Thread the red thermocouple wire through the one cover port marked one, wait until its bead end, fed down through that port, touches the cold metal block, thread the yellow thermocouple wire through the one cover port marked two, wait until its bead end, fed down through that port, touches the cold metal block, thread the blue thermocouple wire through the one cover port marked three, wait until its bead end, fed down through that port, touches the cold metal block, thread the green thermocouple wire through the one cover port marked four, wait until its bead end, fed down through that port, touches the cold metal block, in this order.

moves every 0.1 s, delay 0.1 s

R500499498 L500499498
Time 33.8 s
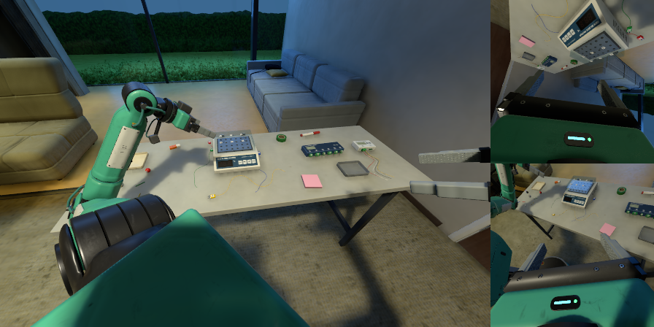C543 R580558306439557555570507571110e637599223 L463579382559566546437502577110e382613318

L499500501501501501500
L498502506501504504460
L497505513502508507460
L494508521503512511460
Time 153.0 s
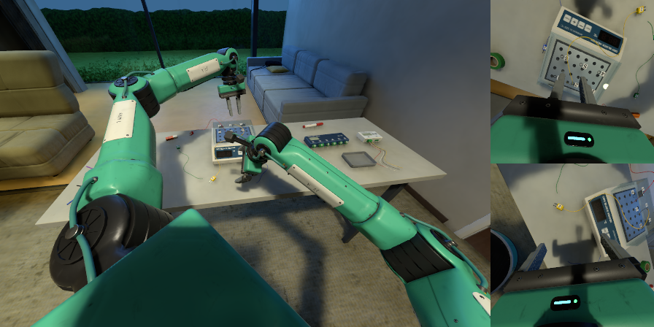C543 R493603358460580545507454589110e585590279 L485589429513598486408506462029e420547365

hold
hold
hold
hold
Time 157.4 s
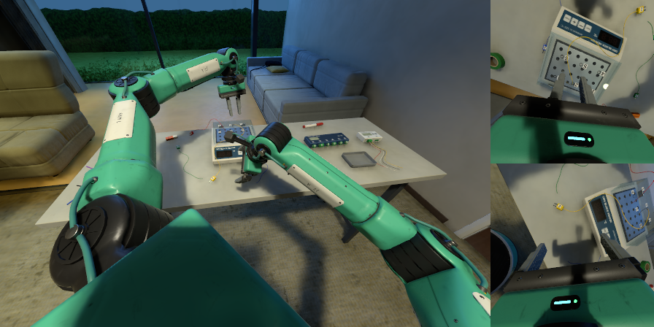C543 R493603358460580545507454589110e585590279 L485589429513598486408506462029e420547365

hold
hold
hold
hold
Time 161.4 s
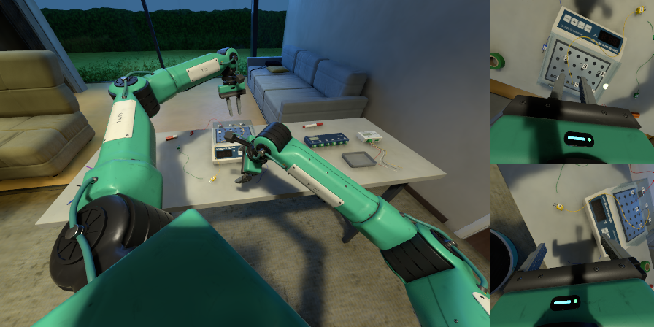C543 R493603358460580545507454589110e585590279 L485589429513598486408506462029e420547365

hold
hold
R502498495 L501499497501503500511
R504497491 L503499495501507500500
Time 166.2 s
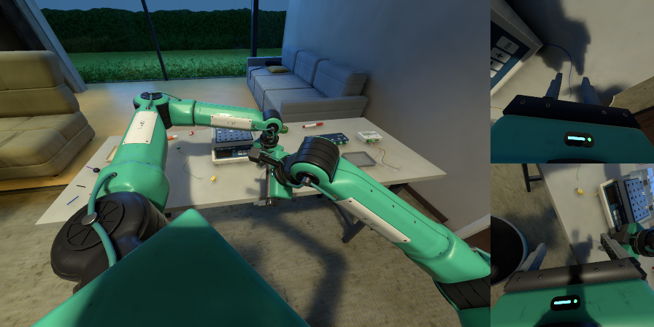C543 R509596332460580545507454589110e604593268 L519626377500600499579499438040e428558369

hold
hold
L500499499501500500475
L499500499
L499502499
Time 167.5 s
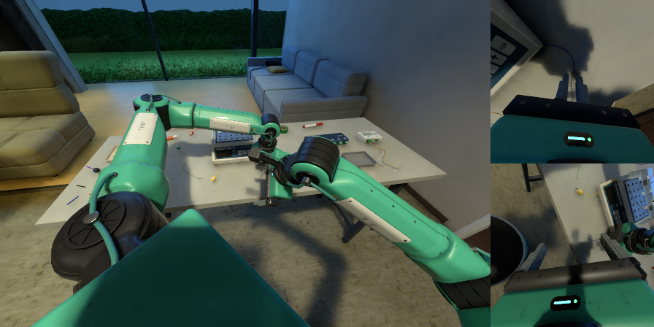C543 R509596332460580545507454589110e604593268 L518630377500600500579500439015e427560369

L500504499
L500504499
L500499499
hold
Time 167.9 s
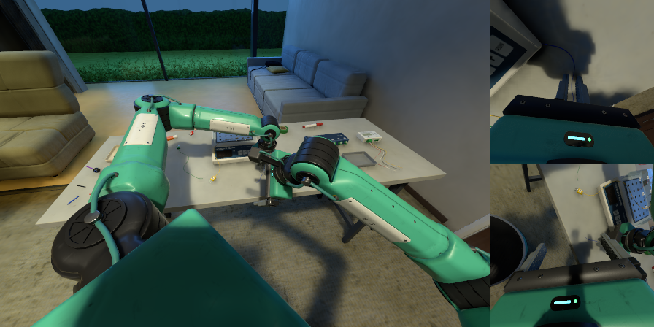C543 R509596332460580545507454589110e605593268 L518631378500600500579500439015e427560370

hold
hold
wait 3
L500500498500500500485
hold
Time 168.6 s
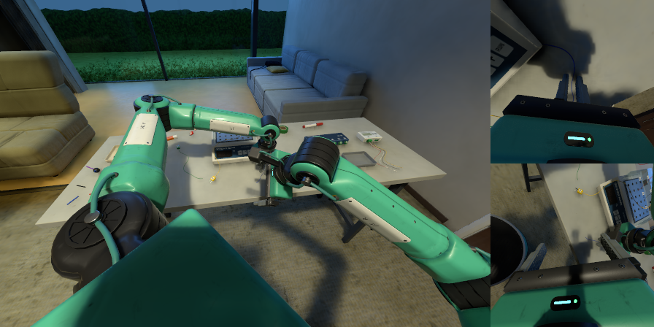C543 R509596332460580545507454589110e604593268 L518631378500600500579500439015e427560369

hold
hold
L501500499
L505498500
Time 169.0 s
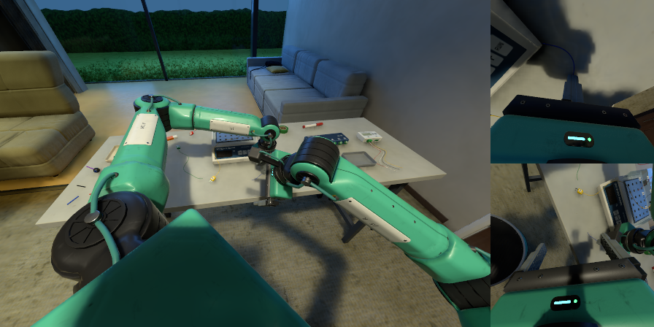C543 R509596332460580545507454589110e604593268 L518631377500600500579500439000e427560369

L510497501
L516496501
L518494501
L518490501
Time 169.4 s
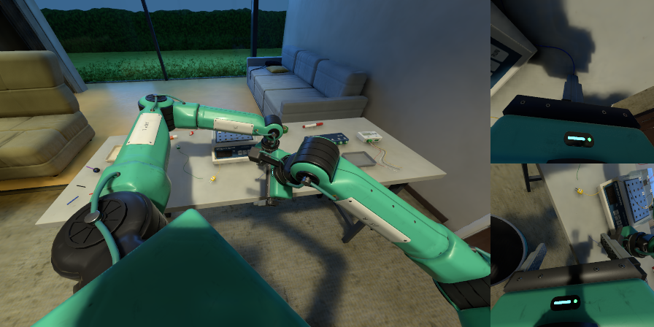C543 R509596332460580545507454589110e604593268 L523630378500600500579500439000e433560371

L514486501
L508483500500500500500
L502483499
L500486499
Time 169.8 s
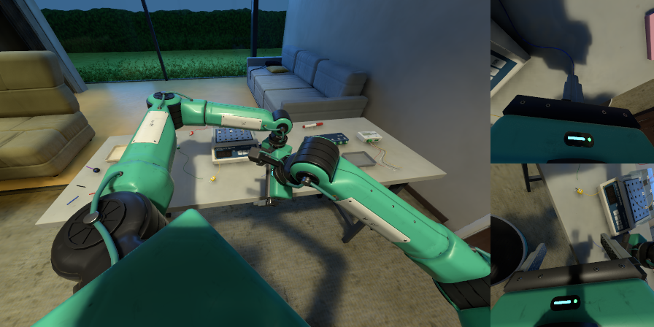C543 R509596332460580545507454589110e604593268 L527625379500600500579500439000e436558372

L500490499
L500494499
hold
hold
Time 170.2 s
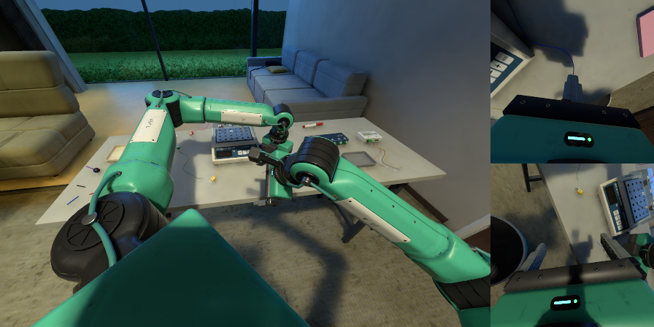C543 R509596332460580545507454589110e604593268 L527621379500600500579500439000e436557372

hold
hold
hold
hold
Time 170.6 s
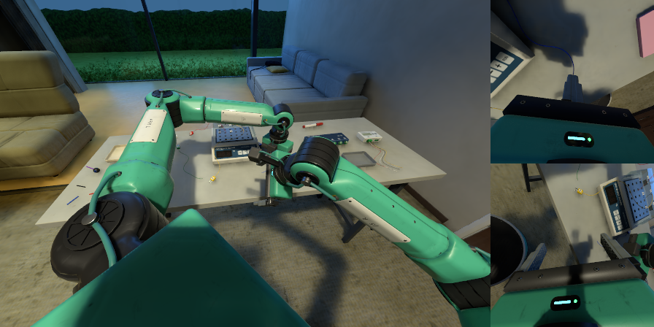C543 R509596332460580545507454589110e604593268 L527621379500600500579500439000e436557372

hold
hold
hold
hold
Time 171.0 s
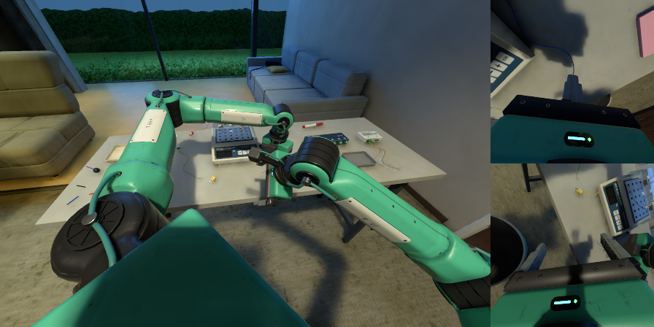C543 R509596332460580545507454589110e604593268 L527621379500600500579500439000e436557372

hold
L500494500
L499487501501498501500
L497478503502495503500
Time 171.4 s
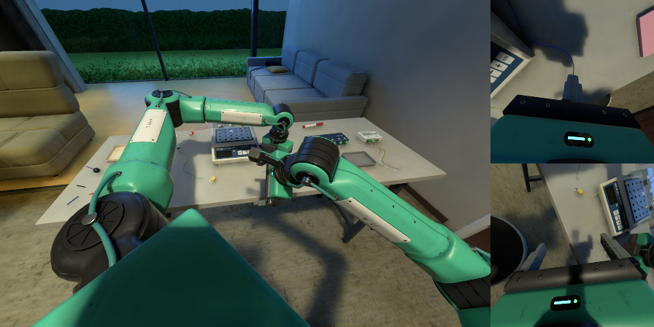C543 R509596332460580545507454589110e604593268 L527620379500600500579500439000e436556371

L496471505503492505500
L496466506504487507500e511481500
L495464507506483510500
L495464507508481511500
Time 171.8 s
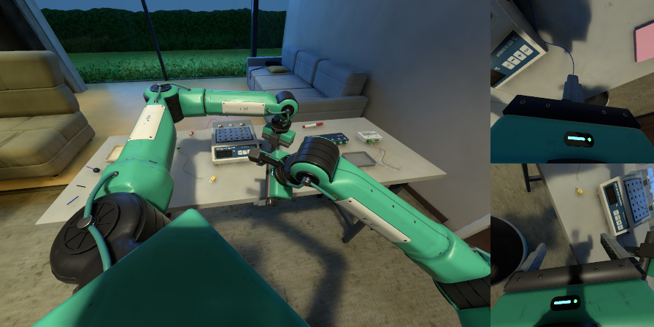C543 R509596332460580545507454589110e604593268 L525607382491600504587510452000e440549371

L495467507509481511500
L494470508510480511500e518478498
L493472510511480510500e519472496
L491474513512481510500e517466493
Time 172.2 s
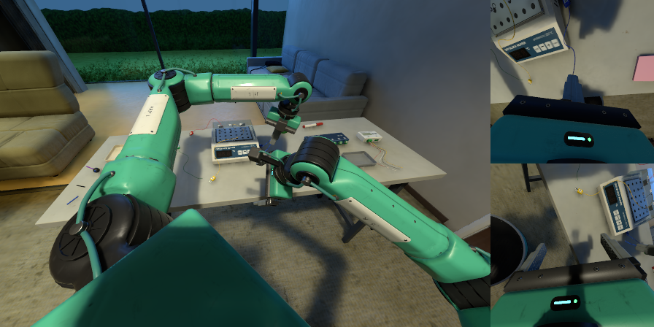C543 R509596332460580545507454589110e604593268 L523596385475596510594527478000e445542371

L489477515512482510500e516465491
L487481519513482509500e514471491
L486486522515482508500e512483494
L484491524516483508500e511492497
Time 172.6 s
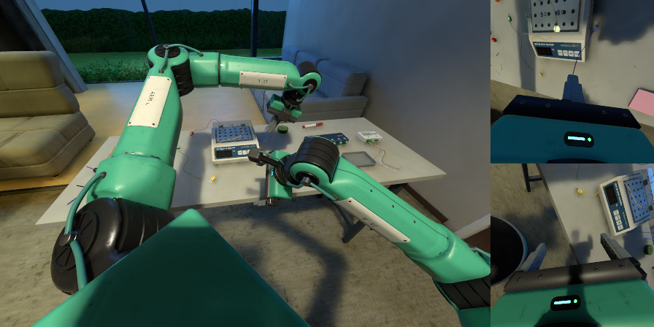C543 R509596332460580545507454589110e604593268 L518585394456588518589542515000e452527367

L484494524516484508500
R498500502 L484496524516484508500
R496501506 L484497525517484507500
R492502512 L483498526518485507500
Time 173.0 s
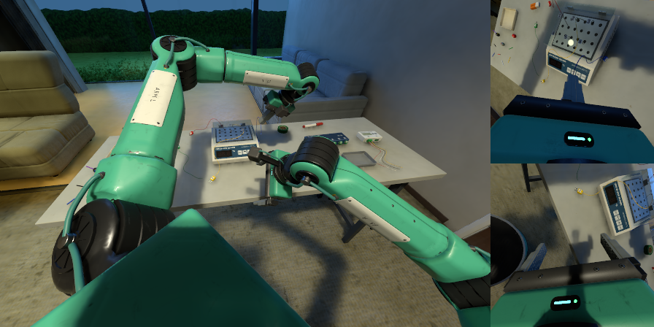C543 R508596333460580545507454589110e603593269 L510583405440576524576545547000e456526367

R489504518 L483499525519486507500
R486505524 L483499525520487506500
R483506528 L484499525520488506500
R481507530 L484499525521489506500
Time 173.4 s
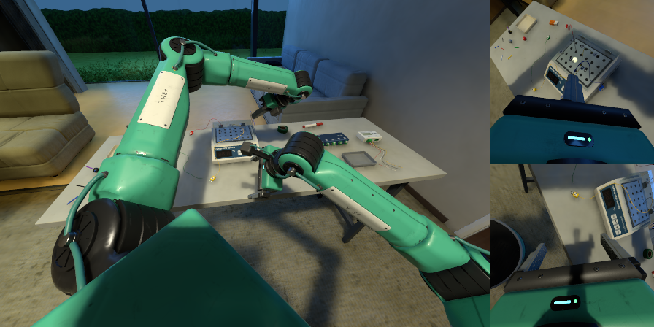C543 R503598342460580544507454589110e596591274 L503583417427562529559535573000e459527367

R482507530 L484498525521490506500
R485505526 L483498524521490505500
R488504521 L484500524520491505500
R492503515 L485501523517494504500
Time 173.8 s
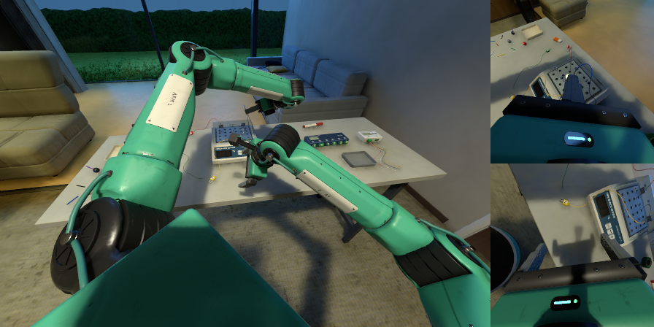C543 R495602354460580544507454589110e587590279 L495583428417546533543514589000e463530368

R495501509e490502503 L486502521513496503500
R497499503 L487503519508497502500
L488505517505499501500
L490508514
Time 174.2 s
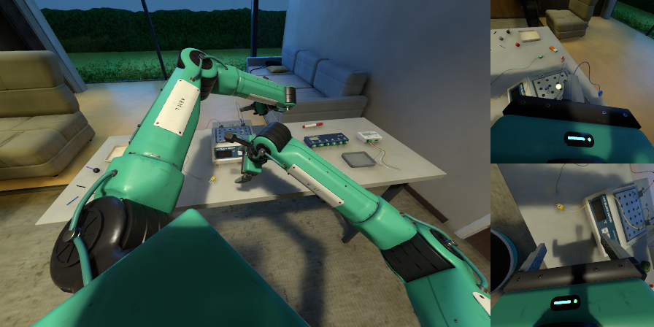C543 R493603358460580544507454589110e584590279 L490585436413537534537502593000e465533369

L492507511
L495505507
L496503504
hold
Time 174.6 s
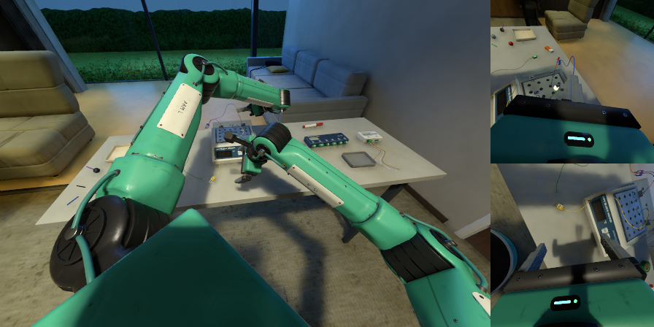C543 R493603358460580545507454589110e584590279 L486589442413536535537500593000e465536370

hold
hold
hold
hold
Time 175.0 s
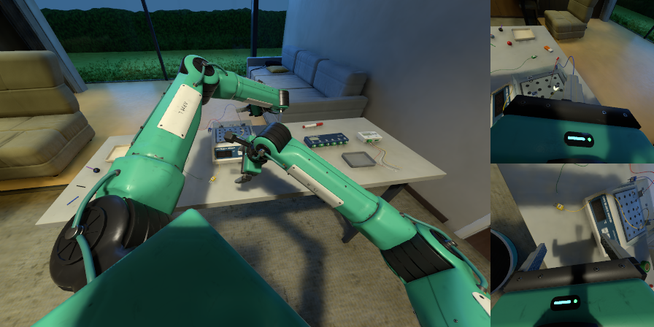C543 R493603358460580545507454589110e584590279 L485589443413536535537500593000e464536370

L502499501
L504499503
L506499505
L507499506
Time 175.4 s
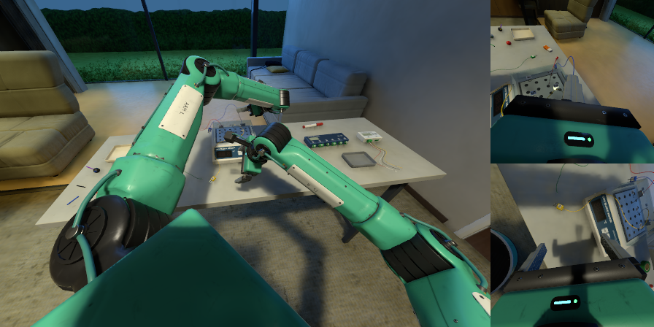C543 R493603358460580545507454589110e584590279 L486589444413536535537500593000e466537370

L506500505
L504500503
hold
hold
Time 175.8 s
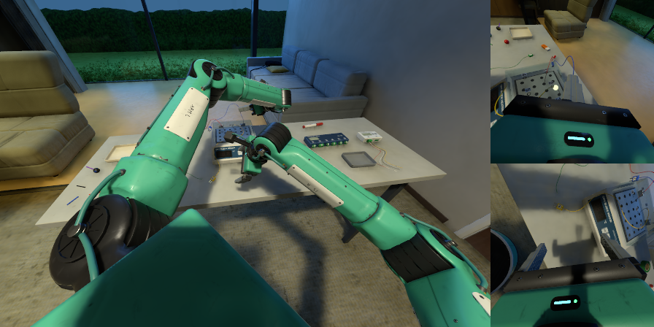C543 R493603358460580545507454589110e584590279 L489590447413536535537500593000e470539370

hold
L500499499
hold
L501501499
L500502498
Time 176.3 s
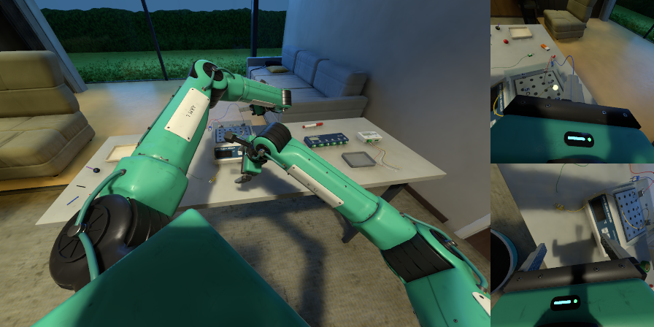C543 R493603358460580545507454589110e584590279 L489590447413536535537500593000e470539370

L499502498500499499500
L498503497501499498500
L498504496501499497500
L497505496501498496500
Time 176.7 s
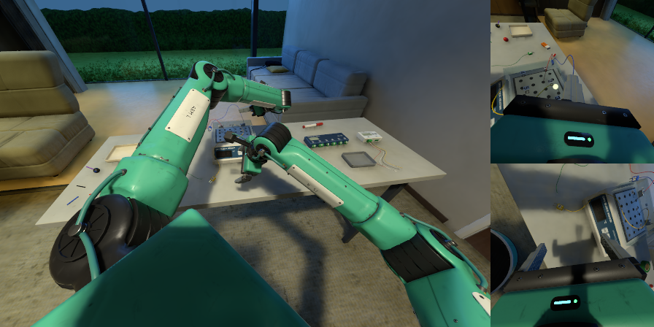C543 R493603358460580545507454589110e584590279 L489592447414537534536499593000e470540370

L497506495501497494500
L498508494502496493500
L499508493502496493500
L501508492502496492500
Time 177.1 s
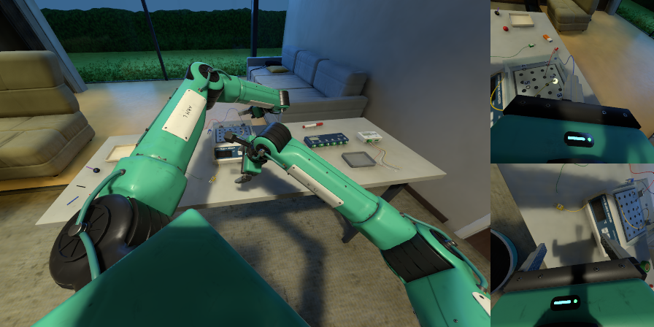C543 R493603358460580545507454589110e584590279 L488595445416543532532494594000e467541370

L501507493502497493500
L501505494501497494500
L501502496
hold
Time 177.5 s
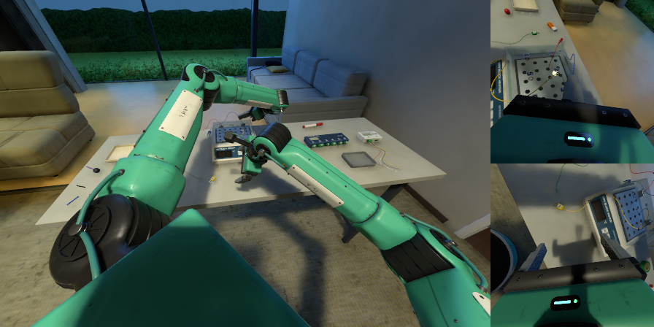C543 R493603358460580545507454589110e584590279 L488599443419551529527489596000e464541371

L501499498
hold
hold
hold
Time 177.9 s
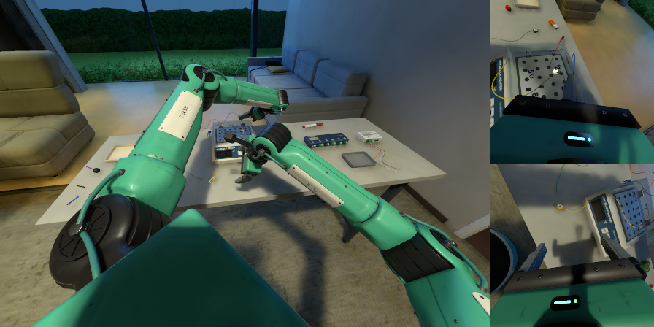C543 R493603358460580545507454589110e584590279 L488599442419552528526489596000e464542371

L499499499499499497500
L499500498499499494500
L500501498500499497500
L501501497501500501500
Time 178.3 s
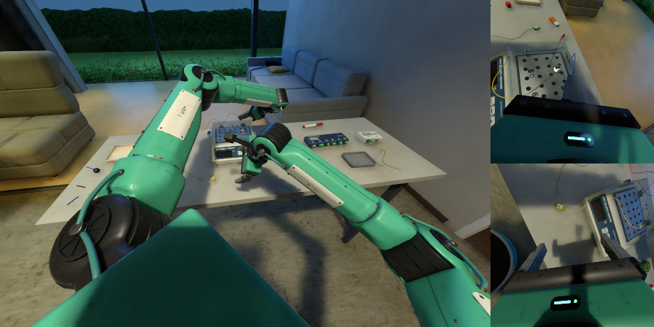C543 R493603358460580545507454589110e584590279 L488600442421555527525488596000e463541371

L504501496502501505500
L505501496504501507500
L505502496504501507500
L504502495503501506500
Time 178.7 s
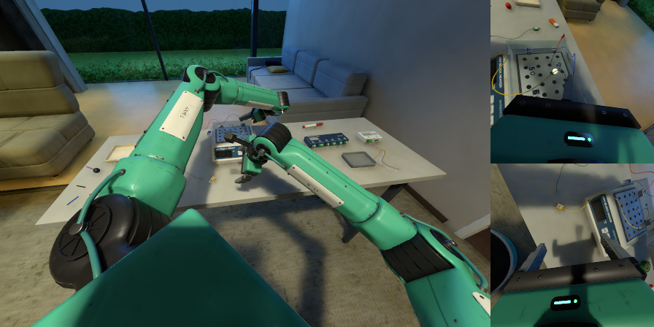C543 R493603358460580545507454589110e584590279 L490601442418549530526486595000e467543371

L503502496502501505500
L502501497502501504500
L502500497
L501499498501500501500
